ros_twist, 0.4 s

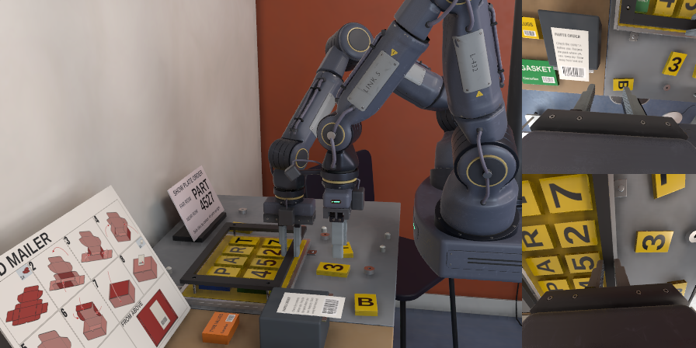R 450 98 858, 0 0 -100, -100 0 0, 18. L 319 280 957, 0 0 -100, 0 -100 0, 51. Base. Camera 202 1341 1413, 23 -93 -28, -97 -23 -4

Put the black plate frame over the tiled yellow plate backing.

right_twist: {linear: {x: -0.001, y: 0.000, z: -0.017}, angular: {x: 0.00, y: 0.00, z: 0.00}}
right_gripper: {position: 0.000}
left_twist: {linear: {x: 0.000, y: 0.000, z: 0.000}, angular: {x: 0.00, y: 0.00, z: 0.00}}
left_gripper: {position: 0.051}
cmd_vel: {linear: {x: 0.000, y: 0.000}, angular: {z: 0.000}}
